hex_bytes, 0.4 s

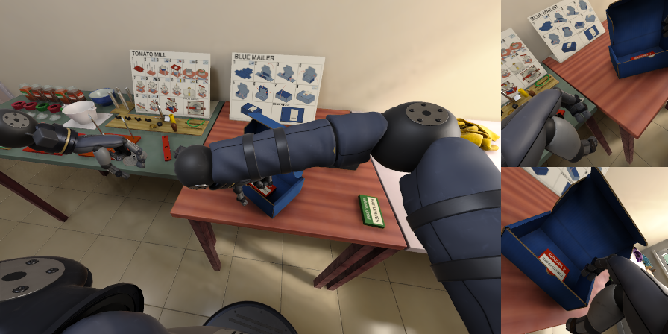R 11 401 296, 22 98 -1, 63 -13 77, 72, tips 15 3 124, 24 91 125, 7 91 125, -10 40 66, -21 39 60. L -333 382 352, 28 95 -12, -52 4 -86, 31, tips 15 -24 124, 23 -70 125, 6 -70 125, -10 -40 66, -21 -39 59. Base. Camera 522, 0 73 69, 100 0 0

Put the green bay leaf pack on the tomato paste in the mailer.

50679B8407C28814453418008008008008008008008008008008008008008008009156568A785A7FDB89B6080286281B8007ED8138007E18128007FE81A7F47F880E800800800
